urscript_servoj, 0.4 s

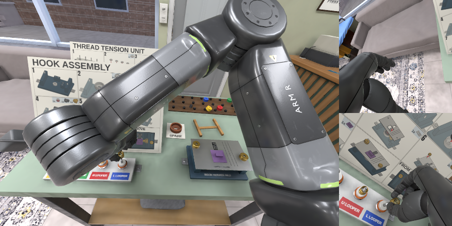R joints 136 13 -104 124 -89 93 -47, 386 -31 85, 0 -1 -100, 89 -46 0, 1, tips 15 35 124, 16 60 125, 6 43 72, -10 40 64, -22 39 58. L joints 132 68 -67 100 92 -109 32, 419 370 312, 0 0 -100, -100 0 0, 96, tips 15 12 123, 21 -106 124, 4 -106 125, -13 -107 122, -28 -104 102. Torso joints 184. Base. Head -29 32. Camera 153 -41 415, 65 -41 -64, -48 -87 8
servoj([2.3746, 0.2323, -1.8143, 2.1627, -1.5612, 1.6196, -0.8240]) # right
rq_move(252) # right
set_thumb([0.015, 0.035, 0.124]) # right
set_index([0.016, 0.060, 0.125]) # right
set_middle([0.006, 0.043, 0.072]) # right
set_ring([-0.010, 0.040, 0.064]) # right
set_little([-0.022, 0.039, 0.058]) # right
servoj([2.3028, 1.1800, -1.1706, 1.7473, 1.6001, -1.9034, 0.5661]) # left
rq_move(0) # left
set_thumb([0.015, 0.012, 0.123]) # left
set_index([0.021, -0.106, 0.124]) # left
set_middle([0.004, -0.106, 0.125]) # left
set_ring([-0.013, -0.107, 0.122]) # left
set_little([-0.028, -0.104, 0.102]) # left
set_torso([0.184])
set_base([0.000, 0.000, 0.0000])
set_head([-0.5051, 0.5597])

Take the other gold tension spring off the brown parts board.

servoj([2.3783, 0.2431, -1.8141, 2.1696, -1.5498, 1.6264, -0.8076]) # right
rq_move(254) # right
set_thumb([0.015, 0.037, 0.124]) # right
set_index([0.016, 0.058, 0.125]) # right
set_ring([-0.010, 0.040, 0.065]) # right
set_little([-0.021, 0.039, 0.059]) # right
set_head([-0.5040, 0.5599])
